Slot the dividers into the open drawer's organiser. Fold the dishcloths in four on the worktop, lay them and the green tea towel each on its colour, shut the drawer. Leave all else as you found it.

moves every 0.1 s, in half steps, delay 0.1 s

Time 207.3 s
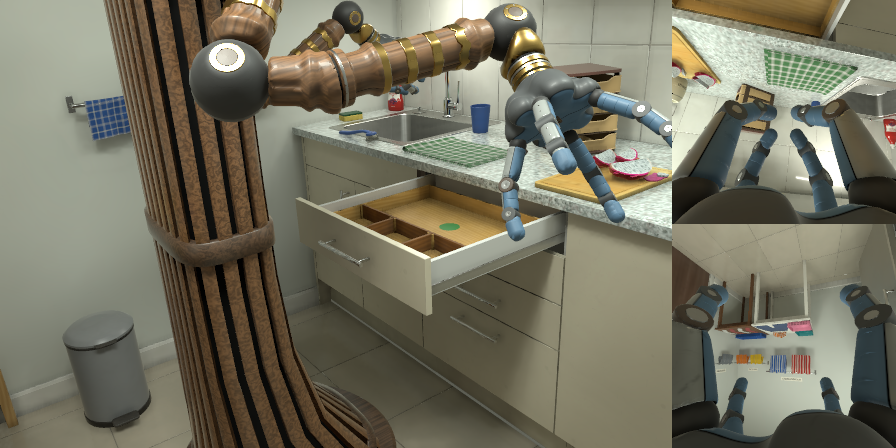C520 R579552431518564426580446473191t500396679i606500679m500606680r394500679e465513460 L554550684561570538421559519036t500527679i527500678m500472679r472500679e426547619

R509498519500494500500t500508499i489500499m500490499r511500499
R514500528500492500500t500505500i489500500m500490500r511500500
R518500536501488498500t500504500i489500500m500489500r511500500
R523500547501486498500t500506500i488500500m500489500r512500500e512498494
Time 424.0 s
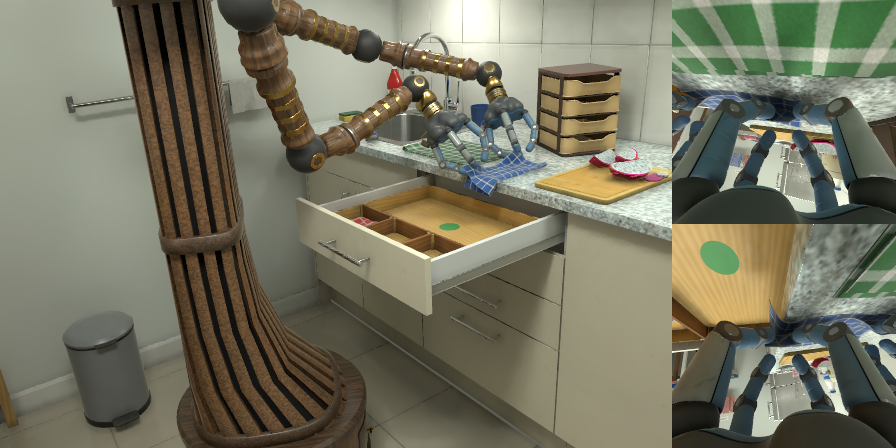C520 R594608664551575457582443498043t500469678i531500678m500532678r468500678e475583636 L634607689516575435536557574043t500531679i531500679m500468679r469500679e526526764

Lt500503500i503500500
hold
Rt500498500i503500500m500503500r497500500 Lt500502500i502500500m500497500r497500500
R500498497 Lt500502500i503500500r497500500
R500496497 L498496496t500502500
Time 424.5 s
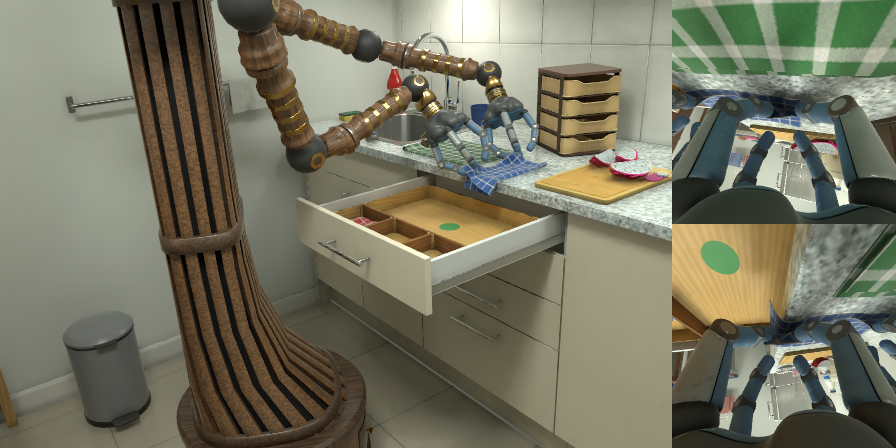C520 R594607664551575457582443498051t500465678i535500678m500535678r465500678e475583636 L634607689516575435536557574050t500535679i535500679m500465679r465500679e526526764

hold
hold
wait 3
R496498502 L496498502
R492498507500498500500 L492498507502498501500
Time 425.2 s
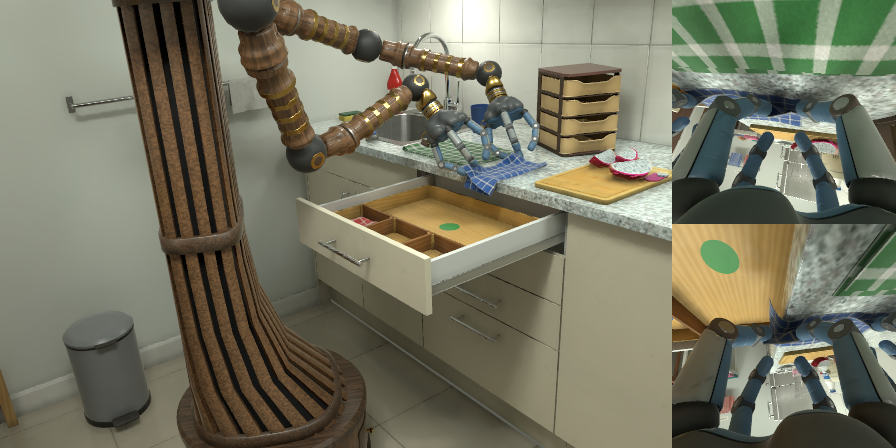C520 R594607664551575457582443498054t500463678i537500678m500537678r463500678e475583636 L634607689516575435536557574054t500537679i537500679m500463679r463500679e526526765

R489496512 L489496512e498494506
R487496515502500501500 L485496514e496496509
R486498519 L485496517e493502510
R486498519 L484496518e490504510
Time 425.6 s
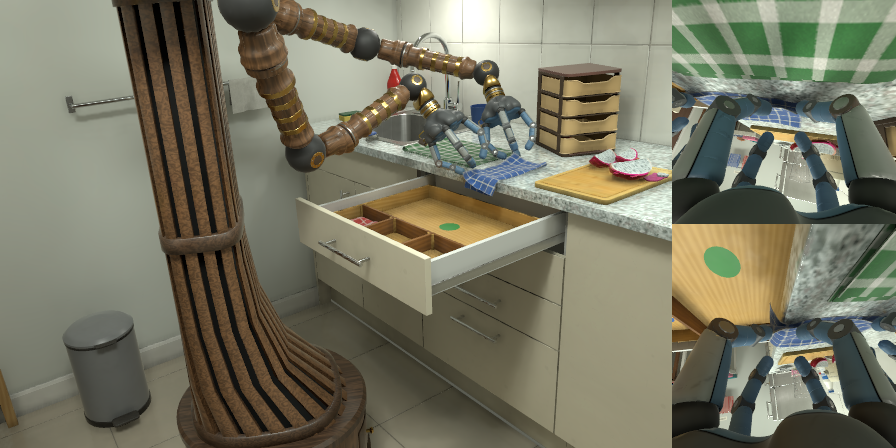C520 R592607667551575458582443499054t500463678i537500678m500537678r463500678e475582637 L632607691516575436535556575054t500537679i537500679m500463679r463500679e524525767

R485494517 L484494518e493500510
R485490517 L485492517
R485488517 L488488516
R485484514 L488482516
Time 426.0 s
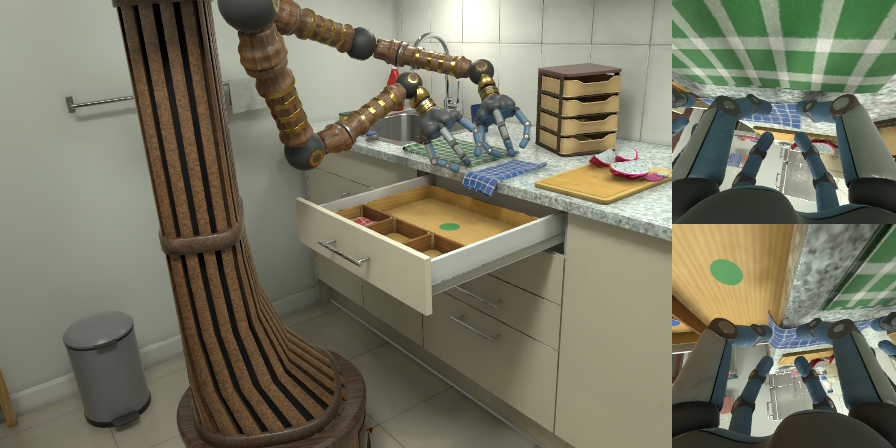C520 R590606671551575458583444499054t500463678i537500678m500537678r463500678e474582639 L629606696516575436535556575054t500537679i537500679m500463679r463500679e521525771

R486482512 L488480516
R486480512 L492480514
R488484509 L494484508
R493490502 L495488506
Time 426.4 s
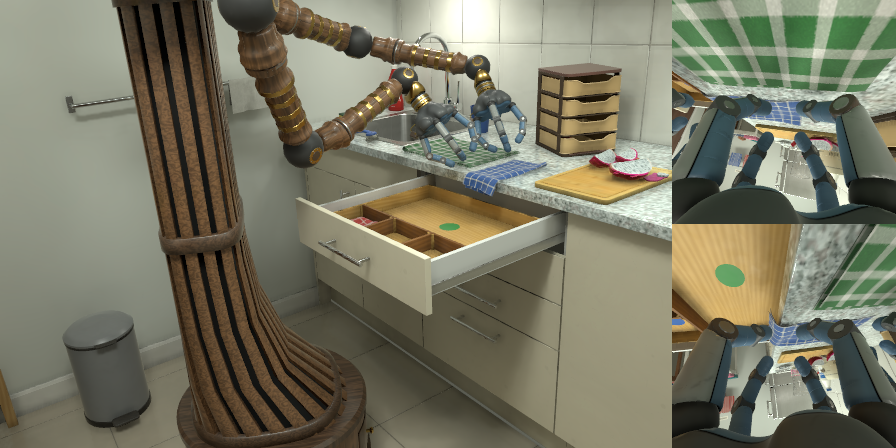C520 R587602675551575458583444499054t500463678i537500678m500537678r463500678e474580641 L627602700516575436535556575054t500537679i537500679m500463679r463500679e519523775

R497494500 L496492502
Re499492512
hold
R497498498
